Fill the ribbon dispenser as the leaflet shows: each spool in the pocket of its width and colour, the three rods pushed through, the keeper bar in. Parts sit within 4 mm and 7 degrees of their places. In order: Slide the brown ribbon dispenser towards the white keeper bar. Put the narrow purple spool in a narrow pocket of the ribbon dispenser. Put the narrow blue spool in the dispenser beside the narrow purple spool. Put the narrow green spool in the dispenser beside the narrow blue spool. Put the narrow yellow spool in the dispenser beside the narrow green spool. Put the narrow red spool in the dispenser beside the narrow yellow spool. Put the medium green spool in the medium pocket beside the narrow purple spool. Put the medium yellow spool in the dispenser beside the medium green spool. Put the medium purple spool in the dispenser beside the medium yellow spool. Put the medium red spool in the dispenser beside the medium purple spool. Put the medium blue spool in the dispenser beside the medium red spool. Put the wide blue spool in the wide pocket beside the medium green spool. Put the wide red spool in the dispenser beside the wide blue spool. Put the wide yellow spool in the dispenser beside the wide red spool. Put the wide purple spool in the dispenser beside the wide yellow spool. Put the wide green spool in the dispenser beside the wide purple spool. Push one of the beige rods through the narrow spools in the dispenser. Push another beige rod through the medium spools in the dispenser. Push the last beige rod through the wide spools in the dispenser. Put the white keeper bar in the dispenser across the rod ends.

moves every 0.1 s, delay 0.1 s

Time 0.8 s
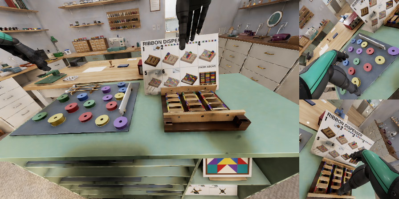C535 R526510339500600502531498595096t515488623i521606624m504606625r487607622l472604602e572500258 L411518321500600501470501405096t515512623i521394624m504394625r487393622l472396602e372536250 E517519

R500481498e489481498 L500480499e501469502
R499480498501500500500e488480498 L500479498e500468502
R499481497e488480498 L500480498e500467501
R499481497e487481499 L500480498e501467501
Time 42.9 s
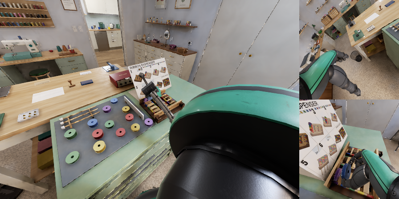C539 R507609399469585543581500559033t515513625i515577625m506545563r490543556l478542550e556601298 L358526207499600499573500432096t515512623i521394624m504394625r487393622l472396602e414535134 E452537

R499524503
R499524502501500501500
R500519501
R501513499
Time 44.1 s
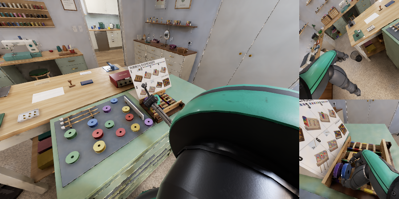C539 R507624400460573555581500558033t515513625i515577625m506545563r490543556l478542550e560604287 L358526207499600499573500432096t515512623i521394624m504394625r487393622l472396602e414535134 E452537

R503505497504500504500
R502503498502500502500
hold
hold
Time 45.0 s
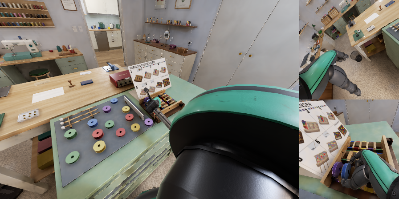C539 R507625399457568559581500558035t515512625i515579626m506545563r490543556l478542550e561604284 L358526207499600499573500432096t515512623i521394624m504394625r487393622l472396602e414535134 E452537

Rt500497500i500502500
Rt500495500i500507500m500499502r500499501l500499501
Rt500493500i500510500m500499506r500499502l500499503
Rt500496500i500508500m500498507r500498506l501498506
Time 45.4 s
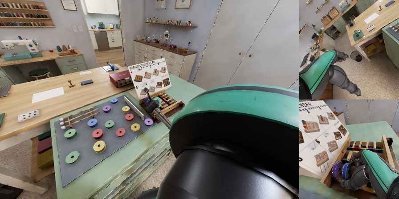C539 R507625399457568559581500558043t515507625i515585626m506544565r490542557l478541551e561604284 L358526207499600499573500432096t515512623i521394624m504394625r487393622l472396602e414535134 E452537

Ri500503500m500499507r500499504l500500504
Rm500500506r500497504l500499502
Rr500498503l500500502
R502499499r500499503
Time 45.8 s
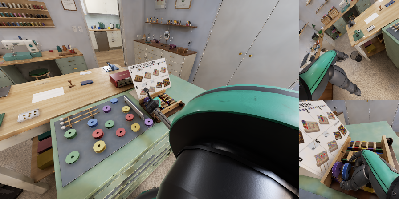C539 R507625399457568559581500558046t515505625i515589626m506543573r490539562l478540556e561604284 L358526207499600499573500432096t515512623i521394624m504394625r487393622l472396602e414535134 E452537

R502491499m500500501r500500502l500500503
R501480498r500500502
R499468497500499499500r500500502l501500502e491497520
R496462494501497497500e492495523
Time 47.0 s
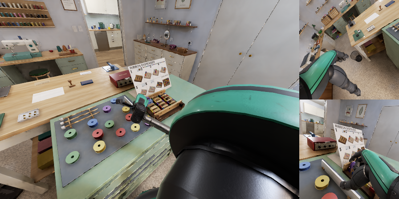C539 R479607370472579555526451583046t515505625i515589626m506543574r490540566l479539560e569599292 L358526207499600499573500432096t515512623i521394624m504394625r487393622l472396602e414535134 E452537

R458504456508476475500e476500520
R457505456508476475500e471502518
R457506455509476475500e467503516
R457507455509476475500e463504514
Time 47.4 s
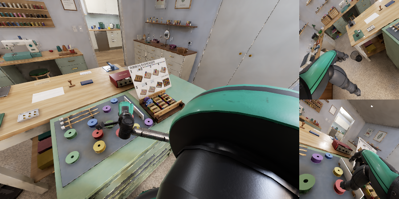C539 R461608352484581557478441578046t515505625i515589626m506543574r490540566l479539560e563599297 L358526207499600499573500432096t515512623i521394624m504394625r487393622l472396602e414535134 E452537

R457509455509476475500e460504512
R456510455508476475500e456504510
R456510455508476475500e454503507
R457511455508476475500e451502505
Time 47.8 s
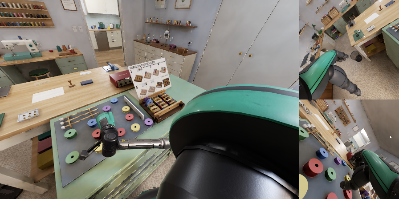C539 R443612334493577563434449556046t515505625i515589626m506543574r490540566l479539560e550600300 L358526207499600499573500432096t515512623i521394624m504394625r487393622l472396602e414535134 E452537

R457511454508476475500e449500503
R457512454508476475500e447498501
R458511456508477476500e447495499
R460511458507478477500e448492497
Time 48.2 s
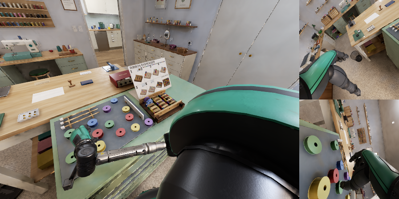C539 R425616316499571571406474524046t515505625i515589626m506543574r490540566l479539560e532600300 L358526207499600499573500432096t515512623i521394624m504394625r487393622l472396602e414535134 E452537

R466510464506481480500
R473508471505484484500
R481506479503489489500
R488504486502493494500
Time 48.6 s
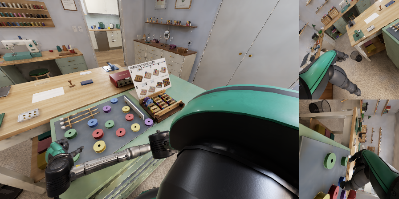C539 R413619305500565576400497502046t515505625i515589626m506543574r490540566l479539560e518598298 L358526207499600499573500432096t515512623i521394624m504394625r487393622l472396602e414535134 E452537

R495503492500496497500
hold
hold
hold
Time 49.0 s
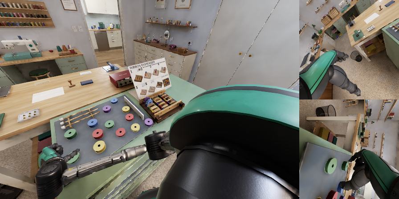C539 R411620303499565576400500498046t515505625i515589626m506543574r490540566l479539560e516598297 L358526207499600499573500432096t515512623i521394624m504394625r487393622l472396602e414535134 E452537

hold
R501508497
R501516495501500500500
R502521493
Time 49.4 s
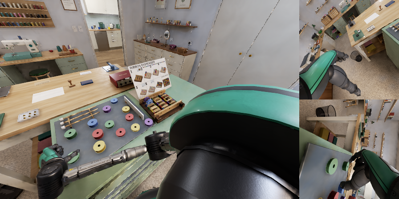C539 R411623302499565576400500498046t515505625i515589626m506543574r490540566l479539560e517598296 L358526207499600499573500432096t515512623i521394624m504394625r487393622l472396602e414535134 E452537

R502522493
R502521495
R501517497
R501513498
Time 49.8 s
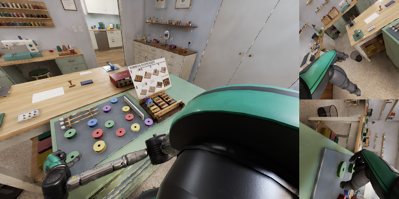C539 R411631301499564577400500498046t515505625i515589626m506543574r490540566l479539560e518600294 L358526207499600499573500432096t515512623i521394624m504394625r487393622l472396602e414535134 E452537

R501511499
R501507499
hold
hold
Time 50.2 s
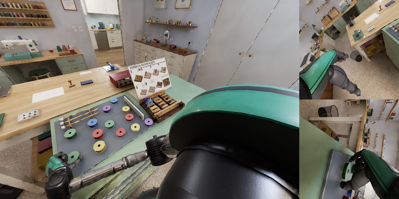C539 R411634301499564577400500498046t515505625i515589626m506543574r490540566l479539560e518600294 L358526207499600499573500432096t515512623i521394624m504394625r487393622l472396602e414535134 E452537

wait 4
R501500500
hold
hold
R502500499
Rt500501500
Rt500507500i500494500
Rt500510500i500490500
Rt500510500i500490500
Rt500510500i500490500
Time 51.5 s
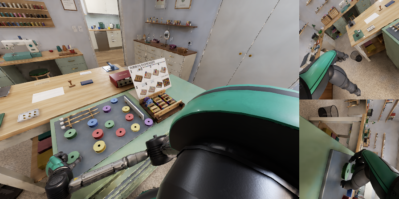C539 R411634301499564577400500498035t515512625i515582626m506543574r490540566l479539560e518600294 L358526207499600499573500432096t515512623i521394624m504394625r487393622l472396602e414535134 E452537

Rt500499500i500499500
Rt501503499i501495499m500500499r500500499l500500499
Rt501507499i501490499m500500497r500500497l501500497
Rt501511499i501489499
Rt500513499i501488499m500500497r500500497l501501497
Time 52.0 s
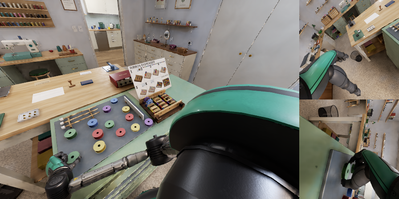C539 R411634301499564577400500498033t515513624i515578626m506543571r490540564l479539558e518600294 L358526207499600499573500432096t515512623i521394624m504394625r487393622l472396602e414535134 E452537

Rt500514498i501488498m500500497r500500497l501501497
Rm500500497
Rt501513498m500500497r500500497l500500498
R501499499m500500497r500500497l500500498
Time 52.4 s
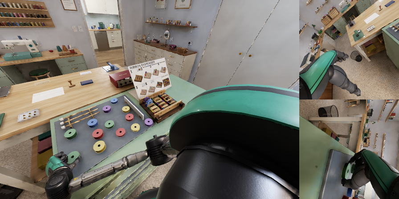C539 R411634301499564577400500498032t515514624i515579625m506544568r490540561l479540555e518600294 L358526207499600499573500432096t515512623i521394624m504394625r487393622l472396602e414535134 E452537

R501491499
R502480500500500501500t501513499m500500497r500501498l500501498
R504469503500501502500e491493510
R509461507499504503500e493492511
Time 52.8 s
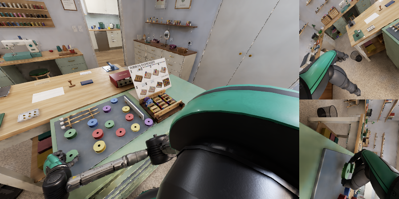C539 R412626301498565576400499498032t515513624i515578625m506544565r491541558l479540553e518599296 L358526207499600499573500432096t515512623i521394624m504394625r487393622l472396602e414535134 E452537

R520462517497511508500m500501498r499501499l500501499e503496510
R531468528496518514500e514500508
R539473536495523517500e520503508
R543474539494526518500r500501499l500501499e521502507
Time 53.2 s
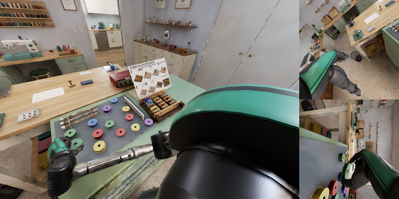C539 R423612311503569572404482521033t515513624i515578625m506545563r490541557l478541552e526600299 L358526207499600499573500432096t515512623i521394624m504394625r487393622l472396602e414535134 E452537

R545475541494527519500e520501505
R545475541494527520500e518500504
R546478542494528520500e517501503
R547482542493528519500e515501501
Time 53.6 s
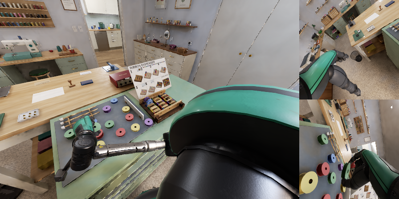C539 R441601328507578562428461557033t515513624i515578625m506545563r490542556l478542551e538601300 L358526207499600499573500432096t515512623i521394624m504394625r487393622l472396602e414535134 E452537

R547488543493528519500e514501500
R547492543494528520500e513501498
R548496543494528520500e512501496
R548499543493528520500e508501495
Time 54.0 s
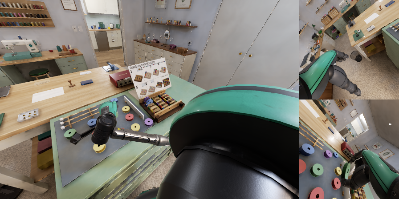C539 R461597345505586551468453582033t515513624i515578625m506545563r490542556l478542551e548602299 L358526207499600499573500432096t515512623i521394624m504394625r487393622l472396602e414535134 E452537

R549503543493528520500e505502494
R549506543493529520500e501503493
R549509542493528520500e496504493
R549511542493528520500e491504494
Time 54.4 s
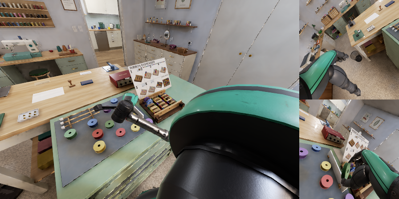C539 R480599363496591541516460590033t515513624i515578625m506545563r490542556l478542551e555603294 L358526207499600499573500432096t515512623i521394624m504394625r487393622l472396602e414535134 E452537

R549513542493528520500e486504497
R549514542493528520500e481503500
R548516540493527520500e478502504
R544516537494525518500e476500509
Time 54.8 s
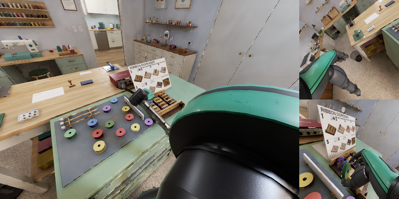C539 R499604380484592535558481579033t515513624i515578625m506545563r490542556l478542551e553605290 L358526207499600499573500432096t515512623i521394624m504394625r487393622l472396602e414535134 E452537

R537515531495522515500e477498513
R530513525496517512500
R522510517497512509500
R515507510498508506500
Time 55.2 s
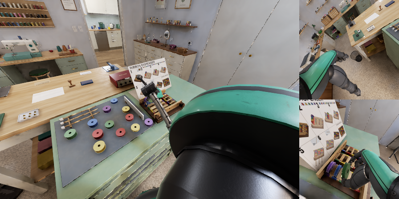C539 R511608391475591534578498562033t515513624i515578625m506545563r490542556l478542551e548605291 L358526207499600499573500432096t515512623i521394624m504394625r487393622l472396602e414535134 E452537

R508504504
R503502500500502501500
hold
hold
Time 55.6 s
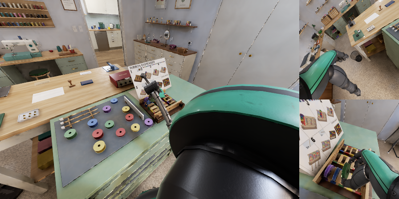C539 R513609393474590534581500559033t515513624i515578625m506545563r490542556l478542551e547605292 L358526207499600499573500432096t515512623i521394624m504394625r487393622l472396602e414535134 E452537

R500510500
R499519501
R499525500
R499525500501501500500
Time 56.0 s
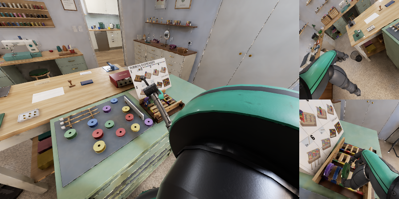C539 R512615393475590534581500559033t515513624i515578625m506545563r490542556l478542551e547605290 L358526207499600499573500432096t515512623i521394624m504394625r487393622l472396602e414535134 E452537

R500520499
R501513499
R501508499
R500505500501500501500
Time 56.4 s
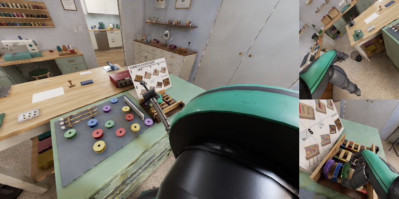C539 R512621394475590535581500558033t515513624i515578625m506545563r490542556l478542551e548606288 L358526207499600499573500432096t515512623i521394624m504394625r487393622l472396602e414535134 E452537

R502505498504500504500
R504506495507500506500
R505507494509500507500e504502493
R505509494509500507500
